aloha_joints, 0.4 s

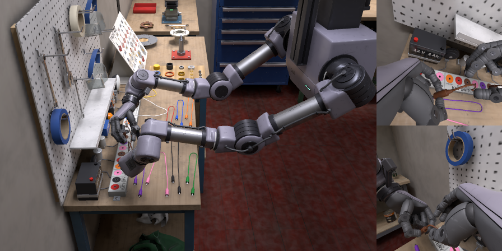R joints 50 -3 58 54 -75 -12, 691 -40 178, -18 68 -71, 87 44 21, 22, tips 15 29 125, 22 66 125, 5 65 125, -11 40 66, -27 37 59. L joints 50 -12 52 27 -79 39, 674 3 118, -30 -78 -56, -86 -4 51, 1, tips 16 -34 108, 22 -55 109, 5 -46 62, -12 -43 55, -28 -40 50. Torso joints 523. Base. Camera 698 1110 1000, -16 -81 -56, -98 19 0
[0.866, -0.206, 0.906, 0.464, -1.378, 0.684, 0.01, 0.016, -0.034, 0.108, 0.022, -0.055, 0.109, 0.005, -0.046, 0.062, -0.012, -0.043, 0.055, -0.028, -0.040, 0.050, 0.866, -0.056, 1.019, 0.937, -1.317, -0.217, 0.23, 0.015, 0.029, 0.125, 0.022, 0.066, 0.125, 0.005, 0.065, 0.125, -0.011, 0.040, 0.066, -0.027, 0.037, 0.059, 0.523, 0.000, 0.000, 0.000]

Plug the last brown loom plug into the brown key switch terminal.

[0.866, -0.206, 0.906, 0.464, -1.378, 0.684, 0.00, 0.018, -0.040, 0.106, 0.022, -0.050, 0.106, 0.005, -0.046, 0.062, -0.012, -0.043, 0.055, -0.028, -0.040, 0.050, 0.781, -0.123, 1.101, 0.849, -1.261, -0.232, 0.23, 0.015, 0.029, 0.125, 0.022, 0.066, 0.125, 0.005, 0.065, 0.125, -0.011, 0.040, 0.066, -0.027, 0.038, 0.059, 0.523, 0.000, 0.000, 0.000]
